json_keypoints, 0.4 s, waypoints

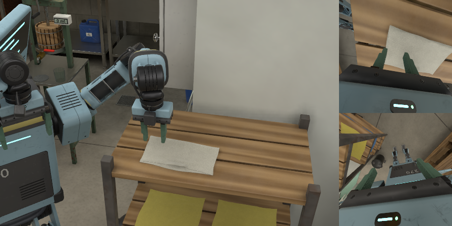R 296 37 1424, 0 0 -100, 0 -100 0, 110. L 393 380 1349, -3 7 -100, 71 70 3, 44. Camera 1260 -143 2078, -70 47 -54, 55 84 1
{"right": {"points": [296.6, 36.7, 1544.2, 296.2, 101.8, 1424.2, 296.4, -28.2, 1424.1]}, "left": {"points": [396.1, 372.2, 1468.9, 415.6, 402.8, 1350.1, 369.7, 357.6, 1348.4]}}

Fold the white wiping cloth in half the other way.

{"right": {"points": [297.1, 36.6, 1544.0, 296.7, 101.7, 1424.0, 296.9, -28.3, 1424.0]}, "left": {"points": [387.5, 360.9, 1432.0, 408.5, 390.5, 1313.2, 360.3, 347.8, 1311.5]}}
